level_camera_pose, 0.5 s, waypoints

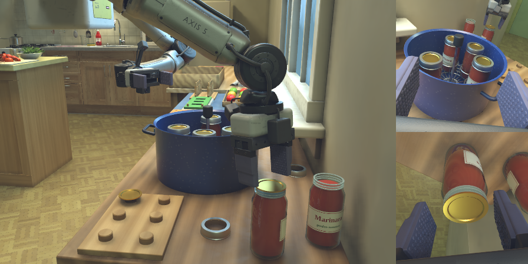R 111 232 554, 9 99 -9, 82 -2 57, 64. L -125 149 1067, 67 0 -74, -74 0 -67, 86. Base. Camera 378, 0 28 96, 100 0 0
R528558388509599491582498557064 L469537517567500426426500433086 B500500500

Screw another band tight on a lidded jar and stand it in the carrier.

R512560399504600495585499552070
